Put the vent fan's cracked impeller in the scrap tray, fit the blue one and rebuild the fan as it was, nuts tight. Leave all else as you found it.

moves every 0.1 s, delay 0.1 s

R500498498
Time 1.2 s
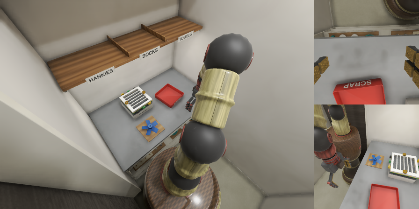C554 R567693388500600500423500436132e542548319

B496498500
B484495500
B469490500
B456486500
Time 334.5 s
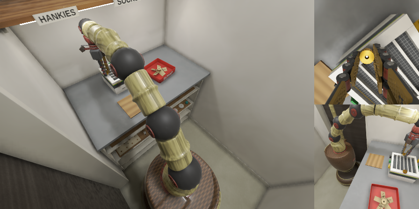C554 R412644421500600500516500599025e474566336

R500498499501550501500
R501498499501532501500
R501498499500513500500
R501498499500502500500
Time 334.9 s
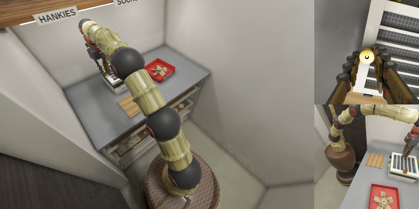C554 R412644421500600500559500581025e475566336

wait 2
R501497499500500500510
R501496499500499500509
R501496499500498500500
R501496499500494500500
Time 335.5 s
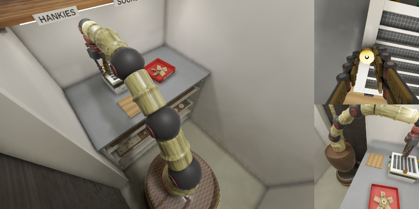C554 R412644421500600500558500581025e475566336

R501496499500480500500
R501498499500463500500
R501500500500449500500
R501499500500443500500
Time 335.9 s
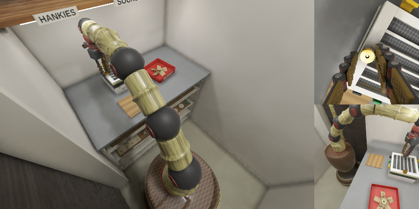C554 R412643421500600500518500598034e475566336

R502499500500441500500
R502498499500441500500
R502498499500440500500
R501498499500440500500
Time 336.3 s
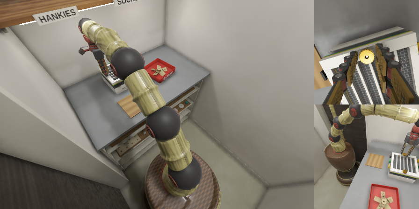C554 R412643421500600500440500580034e475566336

R501499500501440500500
R501499500501441500500
R501498499500441500500
R501498499500440500500
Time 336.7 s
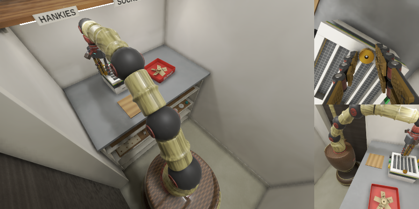C554 R412643421500600500400500510034e475566336

R501499500500440500500
R502499500500440500500
R501498500500441500500
R501498499501441500500
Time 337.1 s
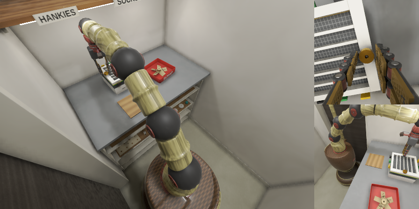C554 R412643421499600500426499433034e475566336

R501498499501440500500
R501498498501440499500
R501498499500440499500
R501499499500440500500
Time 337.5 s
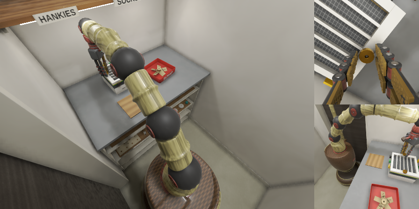C554 R411643421500600500500500400034e474566336

R501499500500440500500
R501498499500441500500
R501498499501441500500
R501499499501441500500
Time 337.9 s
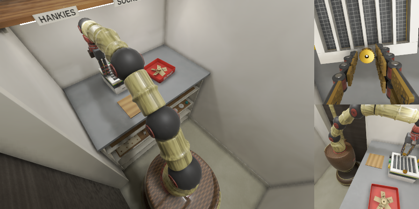C554 R411643421500600500573500432034e475566336

R502499499500444500500
R501498499500452500500
R501498499500470500500
hold
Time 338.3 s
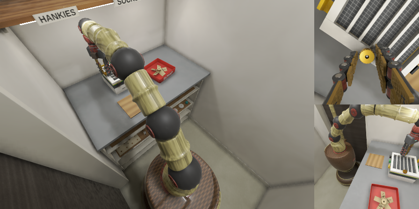C554 R411643421500600500600500490034e475566336

R502498499500498500500
hold
hold
R501499499500501500483
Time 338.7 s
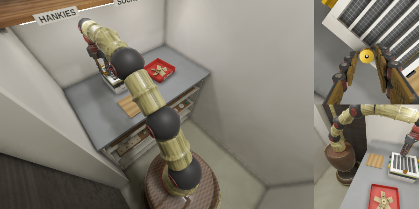C554 R412643421500600500600500492034e475566336

hold
hold
R502498499500501501500
R502498499500502501500
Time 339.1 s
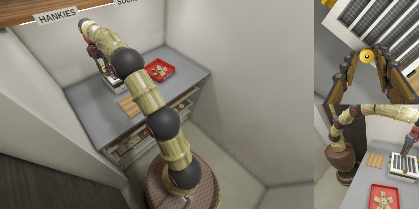C554 R412643421500600500600500491029e475566336

R502498500500505500500
R501498500500520500500
R501498500500537500500
R502498500500551500500
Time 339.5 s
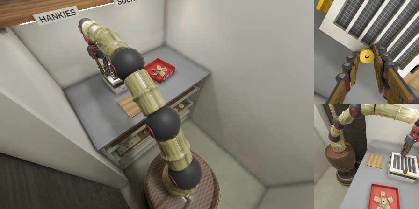C554 R412643421500600500594500465026e475566336

R502498500500557500500
R502498499500559500500
R502498499500559500500
R502498499500560501500
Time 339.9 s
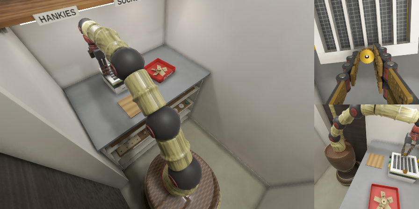C554 R412643421500600500540500409025e475566336

R502498499500560501500
R502498499500560501500
R502498499499559500500
R502498499499560500500
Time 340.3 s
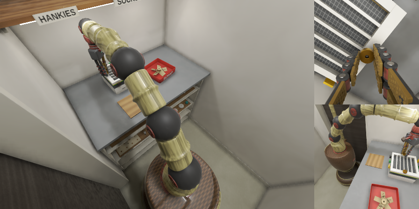C554 R412643421500600501469500405025e475566336

R502498499499560500500
R502498498500560501500
R502498498500559501500
R502498498499560501500
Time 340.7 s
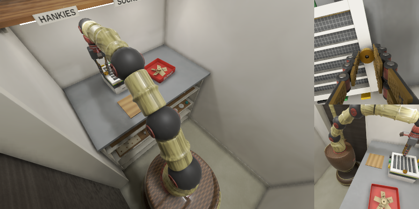C554 R412643421500600501405500468025e475565335

R501498498499560500500
R501498498499560500500
R501498498500559501500
R501498499500560501500
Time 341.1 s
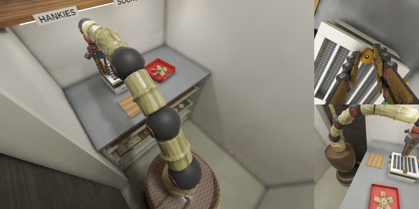C554 R412643421500600500412500548025e475566336

R501498499500560501500
R501498499500560501500
R501498499500560501500
R501498499500560501500
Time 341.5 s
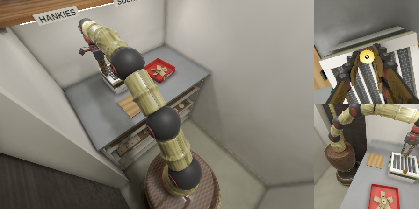C554 R412643421500600500477500597025e475566336

R501498499500559501500
R501498499500555501500
R501498499500548500500
R501498499500530500500
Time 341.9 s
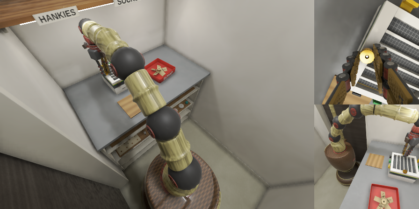C554 R412643421500600500550500587025e475565336

hold
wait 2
R501498499500500500510
R501498499500499500509
hold
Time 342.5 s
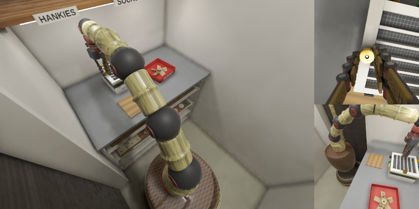C554 R412643421500600500559500581025e475566336

R502498499500495500500
R502499500500479500500
R502499500500462500500
R501499500500449500500
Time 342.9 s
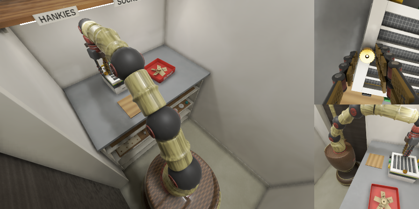C554 R412643421500600500543500590034e475566336

R501498499500444500500
R501498499500441500500
R501498499500440500500
R502498500500440500500
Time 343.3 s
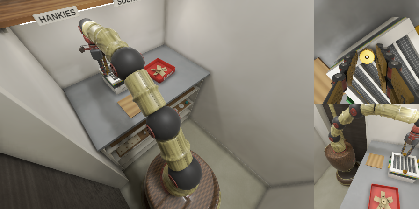C554 R412643421500600500467500594034e475566336

R502499500500441500500
R501499500500441500500
R501499499501440500500
R501498499501440500500
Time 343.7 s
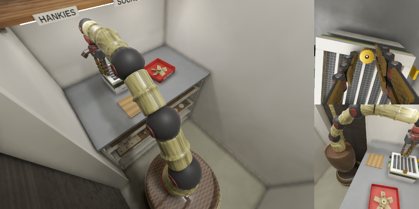C554 R412643421500600500413500549034e475566336

R501498499500440500500
R501498500500440500500
R501499500500441500500
R501498499501441500500
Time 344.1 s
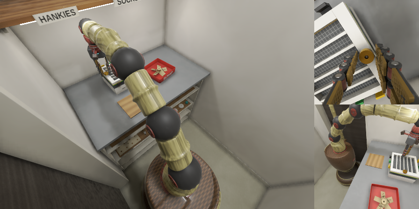C554 R412644421499600500409499458034e475566336

R501498499501440500500
R501498499501440499500
R501498499500440499500
R501498499500440500500
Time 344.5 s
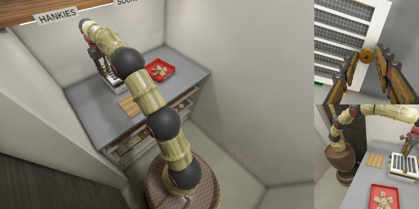C554 R412643421500600500469500405034e475566336

R501499499500441500500
R502499499501441500500
R501498499501440500500
R501498499500440500500
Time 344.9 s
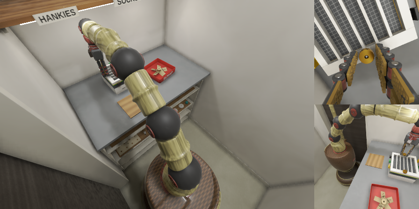C554 R412644421500600500549500413034e475566336

R501498499500441500500
R501499499500445500500
R501498499500452500500
R501498499500470500500
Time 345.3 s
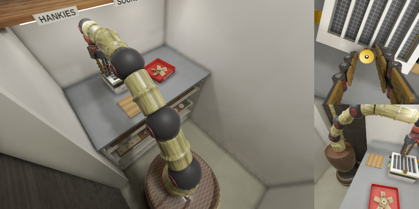C554 R412643421500600500597500474034e475566336

hold
R502499499501498500500
hold
R501498499500500500500
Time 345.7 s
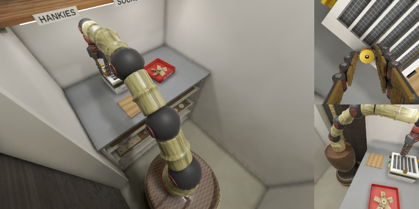C554 R412644421500600500600500492034e475566336

hold
hold
hold
R502498499500500500482
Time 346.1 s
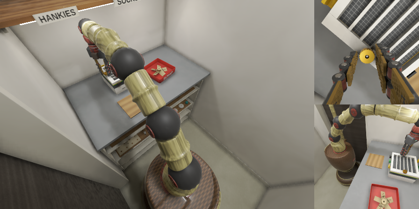C554 R412643421500600500600500492034e475566336

R502498499500501500500
hold
hold
R501498499500502501500
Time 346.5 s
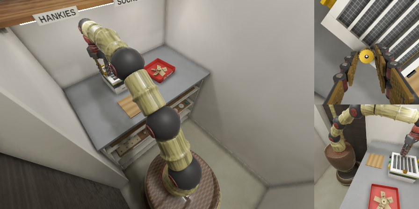C554 R412643421500600500600500491027e475566336

R501498499500505501500
R501498499500520500500
R501498500500537500500
R501498500500551500500
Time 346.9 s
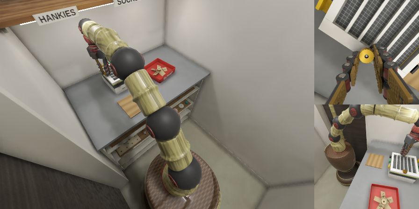C554 R412643421500600500594500465025e475566336

R502498500500556500500
R502498500500559501500
R502498500500560501500
R502498500500560500500
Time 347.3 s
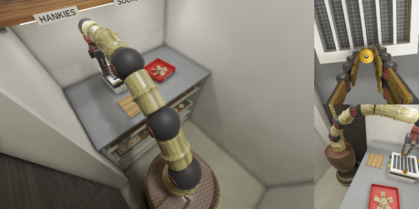C554 R412643421500600500540500408025e475566336

R502498500500560500500
R503498499500560500500
R503498499500560500500
R503498499500559501500
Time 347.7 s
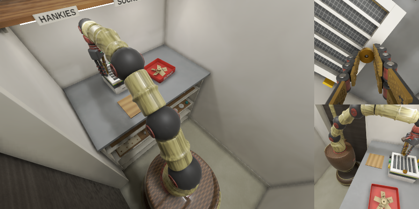C554 R412643421500600500459500409025e475566336

R503498499500559501500
R503498499499560501500
R503498498499560500500
R503498498499560500500
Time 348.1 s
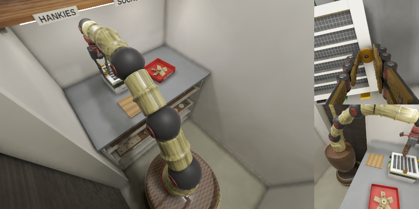C554 R412643421500600501405500468025e475566335

R502499498499560501500
R502499498499560501500
R502499498499560501500
R502499498499560501500
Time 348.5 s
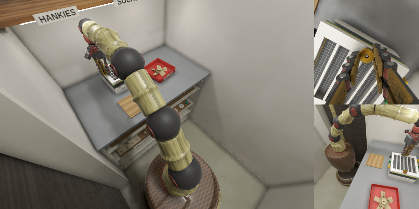C554 R412644421500600500413500548025e475566336

R502499498500560501500
R501499498500559501500
R501499498500559501500
R501499498500560501500
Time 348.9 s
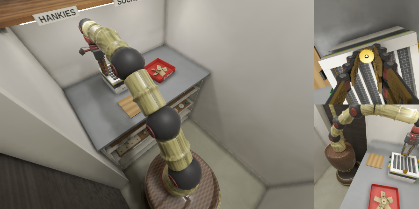C554 R412644421500600500476500597025e475566336

R501499498500559501500
R500499498500555500500
R500499499499548500500
R500499499499530500500
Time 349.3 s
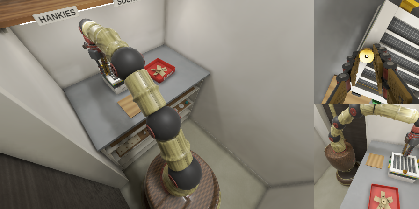C554 R412644421500600500550500587025e475566336

R501499499500512500500
R501499499500502501500
hold
hold
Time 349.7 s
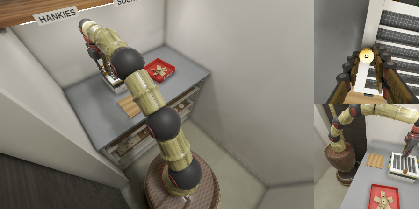C554 R412644421500600500559500581025e475566336

R501499499500500500510
R500499499500499500509
R500499499500498500500
R501499499500494500500
R501499499500480500500
R501498500500463500500
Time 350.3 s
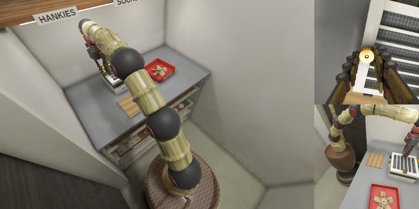C554 R412644421500600500554500584032e475566336

R501497500500449500500
R502497499500443500500
R502498499500441500500
R502498499500441500500
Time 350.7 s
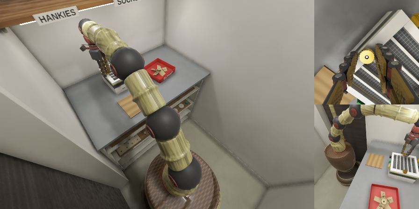C554 R412644421500600500487500599034e475566336

R501499500500440500500
R501499500500440500500
R501498500500440500500
R501498499500441500500
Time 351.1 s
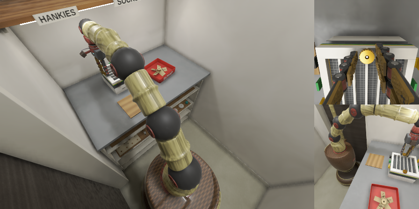C554 R412644421500600500418500557034e475566336

R501498499501441500500
R501499499501440500500
R501498500500440500500
R501498500500440500500
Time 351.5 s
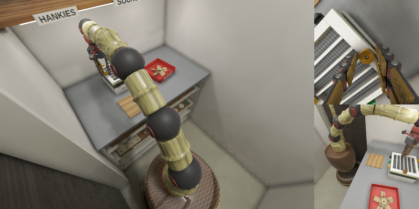C554 R412644421500600500401500489034e475566336

R501499500500440500500
R501498499501440500500
R501498499501441500500
R501498499500441500500
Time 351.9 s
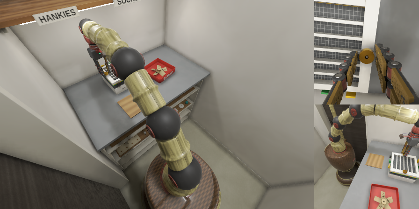C554 R412644421499600500450500413034e475566336

R501499499500440499500
R501499499501440499500
R501498499501440500500
R502498498500441500500
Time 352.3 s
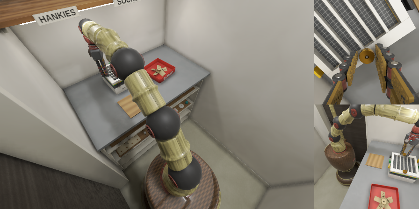C554 R412644421500600500531500405034e475566336

R502498499500441500500
R501499499500441500500
R501498499500444500500
R501498499500452500500
